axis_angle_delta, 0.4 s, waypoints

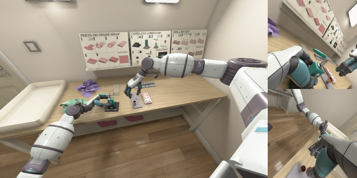R 647 -294 131, 1 1 -100, 11 99 1, 44, tips 21 26 153, 30 90 155, 6 91 154. L 725 -118 69, -44 -86 -26, -89 45 0, 30, tips 22 -33 153, 30 -83 155, 6 -84 155. Camera 207 -43 611, 67 -38 -64, -50 -87 0

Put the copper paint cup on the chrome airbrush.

right position: -0.4 -0.7 -2.1; rotation: -0.03 0.15 0.99 6.2; gripper: 4.5; thumb: 0.0 -0.1 0.1; middle: 0.0 0.0 0.1
left position: -0.1 0.0 0.0; rotation: -0.55 -0.41 0.72 0.1; gripper: 1.5; thumb: 0.3 -2.7 -0.8; index: 0.0 1.8 -0.5; middle: 0.0 1.0 -0.4
